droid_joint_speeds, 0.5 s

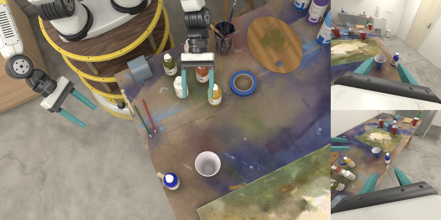R joints 23 3 8 118 48 35 82, 605 -187 376, 60 40 -69, 66 -74 15, 60. L joints 32 20 16 125 115 34 22, 673 185 294, 80 -41 -43, -47 -88 -4, 80. Camera 1140 37 1517, -36 2 -93, 40 91 -14

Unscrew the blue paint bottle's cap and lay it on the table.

[-0.22, 0.17, 0.02, -0.25, -0.53, -0.07, 0.53, 0.45, -0.39, 0.48, -0.05, -0.20, 0.73, 0.06, -0.63, 0.27]
